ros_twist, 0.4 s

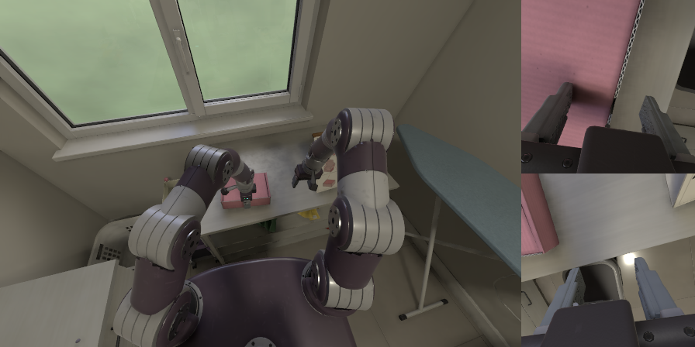R 453 -256 180, 12 7 -99, -1 -100 -7, 60. L 478 -9 78, 14 0 -99, -99 0 -14, 80. Base. Camera 18 -12 841, 61 -9 -78, -14 -99 0

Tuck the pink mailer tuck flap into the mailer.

right_twist: {linear: {x: 0.000, y: 0.000, z: 0.000}, angular: {x: 0.00, y: 0.00, z: 0.00}}
right_gripper: {position: 0.060}
left_twist: {linear: {x: -0.029, y: 0.050, z: 0.191}, angular: {x: -0.06, y: -0.01, z: 0.41}}
left_gripper: {position: 0.080}
cmd_vel: {linear: {x: 0.000, y: 0.000}, angular: {z: 0.000}}
